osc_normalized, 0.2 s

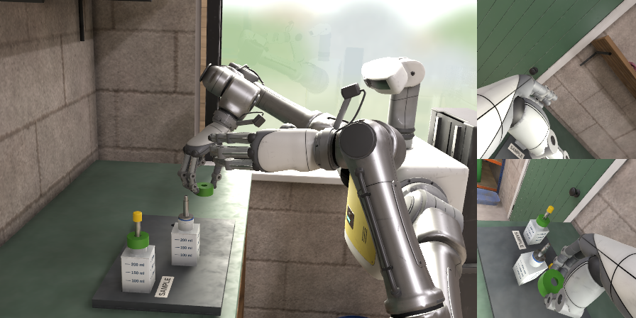R 491 -67 1041, 0 0 -100, 89 45 0, 35, tips 14 25 134, 25 77 135, 6 76 135, -11 46 60. L 432 243 1239, 32 -94 -14, -94 -34 9, 104, tips 9 10 133, 25 -112 135, 7 -113 135, -11 -113 131. Camera 552 1123 1466, -11 -95 -29, -99 11 3

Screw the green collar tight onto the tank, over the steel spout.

[0.124, 0.192, 0.183, 0.007, -0.001, -0.048, 0.60, 0.000, 0.000, 0.000, 0.000, 0.000, 0.000, 0.000, 0.000, 0.000, 0.000, 0.000, 0.000, 0.000, 0.000, 0.000, 0.000, 0.000, 0.000, -1.00, 0.000, 0.000, 0.000, 0.000, 0.000, 0.000, 0.000, 0.000, 0.000, 0.000, 0.000, 0.000]
